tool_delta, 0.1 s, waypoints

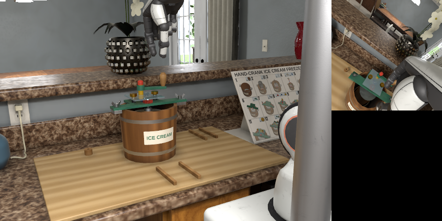R -26 56 1007, 1 100 2, -43 -2 90, 26, tips 21 33 177, 22 99 178, 9 62 105, -14 57 94, -30 56 84. Base. Camera 430, -1 24 97, 100 3 0

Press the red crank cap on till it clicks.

R500494499502501499499t500500500i500500500m500500499r500500499l501500499 B500500500
